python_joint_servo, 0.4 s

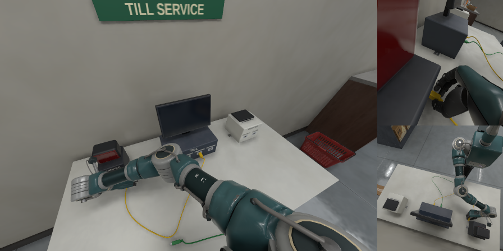R joints 66 -14 -101 60 -133 112 -7, 514 121 20, 34 -6 -94, 1 -100 7, 14, tips 15 30 124, 24 61 126, 6 56 126, -10 40 66, -21 40 59. Torso joints 760. Base. Camera 131 -32 647, 68 -28 -67, -38 -92 0
arm.servo_j([1.152, -0.251, -1.771, 1.049, -2.325, 1.952, -0.119])
arm.gripper.move(0.014)
arm.move_thumb(0.015, 0.030, 0.124)
arm.move_index(0.024, 0.061, 0.126)
arm.move_middle(0.006, 0.056, 0.126)
arm.move_ring(-0.010, 0.040, 0.066)
arm.move_little(-0.021, 0.040, 0.059)
torso.move(0.760)
base.move(0.000, 0.000, 0.000)

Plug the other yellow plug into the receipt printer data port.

arm.servo_j([1.247, -0.221, -1.785, 1.207, -2.195, 2.024, -0.027])
arm.gripper.move(0.000)
arm.move_thumb(0.017, 0.049, 0.118)
arm.move_index(0.023, 0.051, 0.122)
arm.move_middle(0.005, 0.048, 0.121)
arm.move_ring(-0.010, 0.040, 0.063)
arm.move_little(-0.021, 0.040, 0.057)
torso.move(0.759)
